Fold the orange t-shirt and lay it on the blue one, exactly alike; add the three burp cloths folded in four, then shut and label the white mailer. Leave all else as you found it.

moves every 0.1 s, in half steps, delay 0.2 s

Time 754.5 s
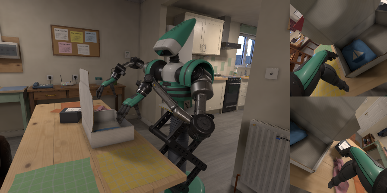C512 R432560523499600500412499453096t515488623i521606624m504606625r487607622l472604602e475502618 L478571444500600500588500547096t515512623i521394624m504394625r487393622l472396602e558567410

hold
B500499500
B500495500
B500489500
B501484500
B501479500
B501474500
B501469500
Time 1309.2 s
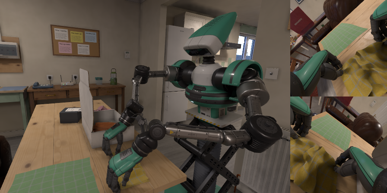C512 R466597403502600492410499456005t515535625i521554626m504555626r488555622l473559609e491519498 L478597362496600507596502527005t515465625i521444626m504445626r487445622l472443609e588553367

Rm500493499r500495500l500496500 Li500506499m500507499r500506500l500505500
Rt501512497i499494498m500497498l500493500 Li500506499l500504500
Rt503527491i498488495m500494496 L501508498t501488497i499504498m501504498
Rt505539482i497481491m501491494 Lt503472490i498511495m501507496
Rt506541479i497478489m501489494 L503510499t505460481i498517491m501511493
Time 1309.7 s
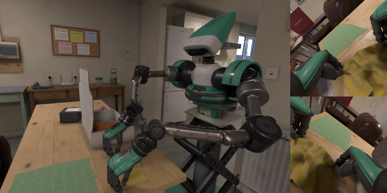C512 R465597403502600492410498456001t514535625i521550626m504551626r487547622l473552609e491519498 L478597362496600507596502527002t515467626i522449626m503450627r487453622l472450609e588553367

Lt506457478i498519490m501513493
Li499520490
hold
hold
hold
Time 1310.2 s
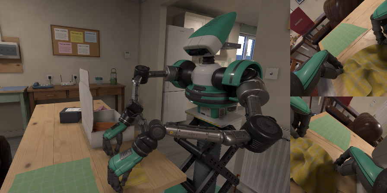C512 R466597403502600492410498456000t515537625i522551626m505553626r487547622l473549609e491519498 L478597362496600507596502527000t516462625i521448626m504449626r487453622l472451609e588553367

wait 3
L500508500
hold
hold
Rt505540479i496477489m500487494 L500510500
hold
hold
Rt505541478i496476488 L500508500
hold
hold
R500500500 L501500498
R501492503 L503492499
R500480504502502501500 L505484499498500499500t505460479
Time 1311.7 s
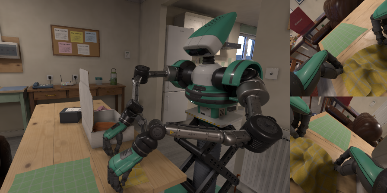C512 R465597403502600493410498456000t515537625i522551626m507552626r487547622l473549609e491519498 L478597362496600507596502527000t516462625i521448626m504449627r487453622l472451609e588553367

R501472505 L507476500
R503470507500500500500 L510472499
R502472508500498500500 L512472500500498500500
R502472508500496500500 L513472501500494500500t505460478
R504472509500494500500 L514472504500492500500i498524488
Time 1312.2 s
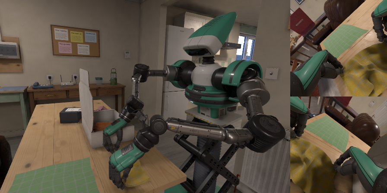C512 R466592405501600493410498457000t515537625i522551626m507553626r487547622l473549609e490516500 L480592361497600506596502527000t516461625i521447626m505450626r487453622l472451609e589552366

R505472510 L517474503501494498500
R504474512501496498500e497478517 L519474504501494498500
R504476512501496498500 L519476504500494500500
R507478511500496500500 L519478504500494500500
R505482510500496500500 L517482506500494500500m501514492
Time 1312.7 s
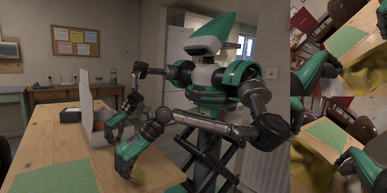C512 R467585407502600493411498453000t515537625i522551626m507553626r487547622l473549609e489511504 L484585362497600506594501533000t516461625i521447626m505449627r487453622l472451609e593550364

R505486508500496500500 L516486505
R503492507 L510492503500498500500
Lm503513493
R500500500
hold
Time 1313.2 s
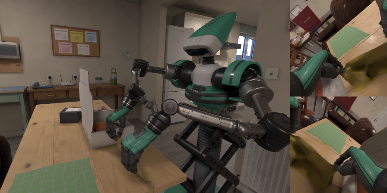C512 R468580409502600493413498451000t515537625i522551626m507553626r487547622l473549609e489508508 L488580363496600506593502537000t515461625i521447626m502450626r487453622l472451609e596549362

hold
hold
R504486505 L508486502501500498500
R506474509501500498500 L516474505501498498500
R512466512500500496500 L523466509501496498500
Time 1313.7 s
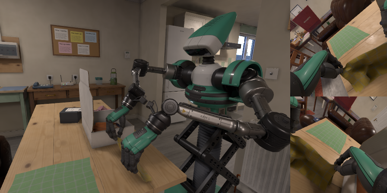C512 R468580410502600494413498451000t515537625i522551626m507553626r487547622l473549609e489508508 L488580363496600506593501537000t516461625i521447626m503449627r487453622l472451609e596549362

R515466514500500496500 L524466510502496497500
R517466515502500497500 L526464511502498497500
R518466516502500497500e501476517 L530464511502498497500
R522466518500500496500e502474520 L534466514505496496500m502514492
R525468520500500496500 L536468515505496496500
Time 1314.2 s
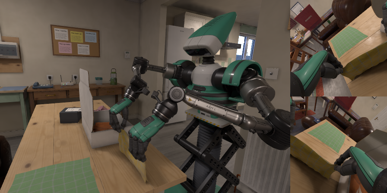C512 R472571413505600494413501451000t515537625i522551626m507552626r487547622l473549609e488505512 L495571366498600507592499539000t516461625i521447626m503449627r487453622l472451609e599546360

R529472522503500495500 L538472518502496497500
R531478521503500495500 L541480520503496495500
R536482522504500493500 L544482520504498493500m503513493
R541484525505500491500 L546484521503500490500
R546486528505500491500 L547486524505500489500
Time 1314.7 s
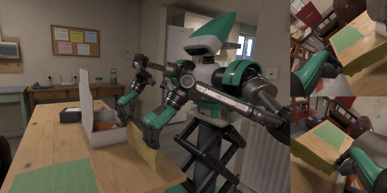C512 R480563418509599495413505451000t515537625i522551626m507552626r487547622l473549609e489500517 L505563371501599511590494543000t516460625i521447626m502450626r487453622l472451609e605542358

R549488527505500491500e501486514 L550488526505500489500m501514492
R551492528506498490500e503486514 L552492527503500490500e530480493
R551496528506498490500 L550494526505500491500
R547498526505500491500 L547498524505500491500
R543502526507500492500 L545502522503500490500
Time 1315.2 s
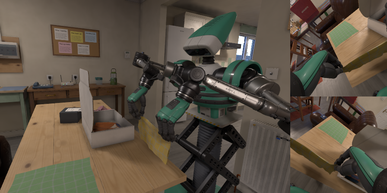C512 R493561425517598500414515451000t515537625i522551626m507552626r487547622l473549609e489497521 L518561378509599514589485543000t516460625i521447626m502449627r487453622l472451609e612538357

R541506525505500491500 L543506521503500490500
R540508522505500491500 L540508519505500491500
R537512520504500493500 L536512517505500491500
R534514518504500493500e500498504 L535514516504500493500
R529514518504500493500 L532514517502500492500
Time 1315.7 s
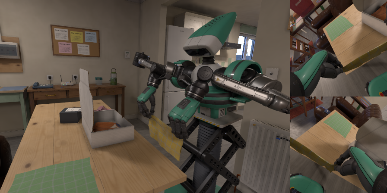C512 R504561431524597503415522452000t515537625i522551626m507552626r487547622l473549609e489496524 L529561383516597518588478542000t516460625i521446626m502450627r487453622l472451609e620534356

R526512516505500496500 L527512514
R515510509 L516508508502500497500
R505504503501500498500
hold
hold
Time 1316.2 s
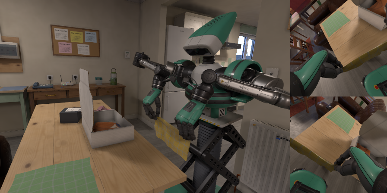C512 R512564435528596506416527453000t515537625i522551626m507552626r487547622l473549609e489496524 L537564388521596520587472542000t516460625i522446627m502450627r487453622l472451609e625531356

hold
hold
hold
hold
hold
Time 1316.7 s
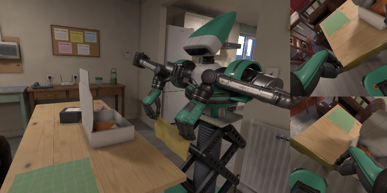C512 R512565435528596506416528453000t515537625i522551626m507552626r487547622l473549609e489497524 L537564388521596520586472542000t516460625i522446627m502450627r487453622l472451609e625531356

hold
hold
hold
hold
hold
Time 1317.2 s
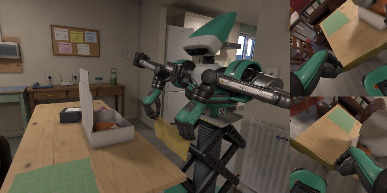C512 R512565435528596506416528453000t515537625i522551626m507552626r487547622l473549609e489497524 L537564388521596520586472542000t516460625i522446627m502450627r487453622l472451609e625531356

hold
R500510500 L500510500
R502520501 L502520501
R503524502500498500500 L502526501
R503526499 L500528500
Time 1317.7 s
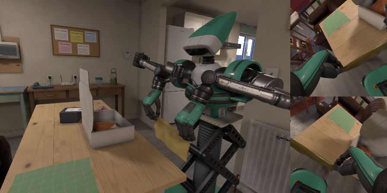C512 R512566435528596506416528453000t515537625i522551626m507552626r487547622l473549609e489497524 L537566388521596520587472542000t516460625i522446627m502450627r487453622l472451609e626531357

R503530499 L500528500
R501530498 L500530500
R500530500 L500530500499502502500
R497530498499500502500e498506496 L497528498498502503500
R490528497498500503500 L490528497498500503500
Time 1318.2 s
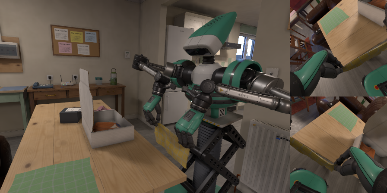C512 R512573435528596506417528452000t515537625i522551626m507552626r487547622l473549609e488500522 L537574388521596520587472542000t516460625i522446627m502450627r487453622l472451609e627532357

R482526491497500505500 L484528492497500505500
R477528488496500507500 L478528487497500505500
R473526486496500507500 L473526483497500505500
R473524486497500505500 L473526486497500505500
R473524486497500505500 L475524487496500507500
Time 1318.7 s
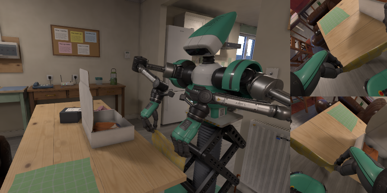C512 R508581433524597504416523451000t515537625i522551626m507552626r487547622l473549609e488503520 L533581386517597518588476542000t516460625i522446627m502450627r487453622l472451609e627535358

R475524487497500505500 L476522485
R475522487 L476520485497500505500
R475520487498500503500 L475520487497500505500
R475518487497500505500e500504493 L477520488498500503500
R477516488 L477516488498500503500
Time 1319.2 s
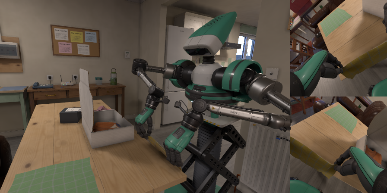C512 R501588429521598502415519451000t515537625i522551626m507552626r487547622l473549609e487508518 L525588382513598515589482542000t516460625i521446627m502450627r487453622l472451609e623540358

R478514489498500503500 L478514487498500503500
R478514489498500503500 L479514488498500503500
R480514490 L483514490498500503500
R482510491499500502500 L483512490
R485508493 L485510491499500502500
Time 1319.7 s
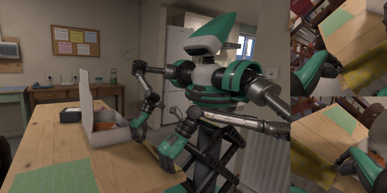C512 R494593425517598500414515451000t515537625i522551626m507552626r487547622l473549609e487510516 L519592378510598514589485542000t516460625i521446627m502450627r487453622l472451609e619545360

R492506498499500502500
L498500499
R500498500
hold
hold
